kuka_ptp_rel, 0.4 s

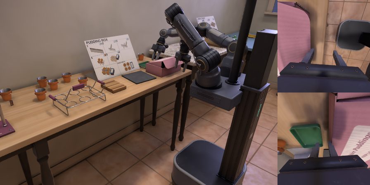R joints 7 72 44 51 -38 66 -65, 641 -3 75, 0 46 -89, -100 0 -1, 29. L joints -11 47 31 114 -63 50 -3, 379 -4 64, 14 0 -99, -99 -1 -14, 65. Torso joints 555. Base. Camera -488 1311 598, 63 -64 -44, -70 -71 3

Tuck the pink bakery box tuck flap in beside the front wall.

R: GRIP(29.8)
L: PTP_REL {A1 3.90, A2 0.92, A3 3.77, A4 -8.85, A5 6.27, A6 7.25, A7 -10.74}
L: GRIP(65.3)
